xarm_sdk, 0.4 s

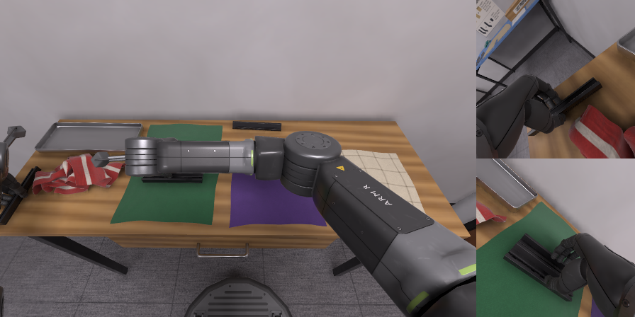R 448 202 873, 5 0 -100, 100 8 5, 35, tips 15 22 124, 21 72 125, 4 73 125, -13 73 122, -28 74 109. L 377 637 835, 0 0 -100, -4 -100 0, 19, tips 16 -29 125, 21 -63 125, 3 -62 125, -13 -61 121, -28 -59 109. Base. Head 0 50. Camera 87 4 1378, 61 0 -79, 0 -100 0
right.set_servo_cartesian([447.9, 201.7, 873.1, 177.2, 0.2, 94.5])
right.set_gripper_position(313)
right.move_thumb(15.1, 21.8, 124.4)
right.move_index(21.4, 71.9, 125.3)
right.move_middle(4.4, 72.5, 125.4)
right.move_ring(-12.6, 73.0, 121.6)
right.move_little(-27.9, 74.1, 109.3)
left.set_servo_cartesian([377.4, 636.6, 834.9, -179.9, 0.0, -2.4])
left.set_gripper_position(167)
left.move_thumb(15.7, -28.7, 124.5)
left.move_index(20.6, -63.0, 125.3)
left.move_middle(3.4, -62.2, 125.3)
left.move_ring(-12.8, -60.6, 121.3)
left.move_little(-27.7, -58.5, 109.3)
base.move(0.0, 0.0, 0.0)
head.move(0.0, 50.0)

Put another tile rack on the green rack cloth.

right.set_servo_cartesian([462.4, 181.1, 891.5, 177.2, -0.2, 93.9])
right.set_gripper_position(320)
right.move_thumb(15.3, 21.8, 124.4)
right.move_index(21.4, 72.0, 125.3)
right.move_middle(4.4, 72.7, 125.3)
right.move_ring(-12.6, 73.2, 121.6)
right.move_little(-27.9, 74.4, 109.3)
left.set_servo_cartesian([377.4, 636.6, 834.7, -179.9, -0.1, -2.4])
left.set_gripper_position(40)
left.move_thumb(15.8, -45.7, 119.5)
left.move_index(20.3, -53.1, 122.3)
left.move_middle(3.8, -56.7, 123.2)
left.move_ring(-12.6, -58.4, 120.7)
left.move_little(-27.5, -58.9, 109.3)
base.move(-0.2, -0.1, 0.0)
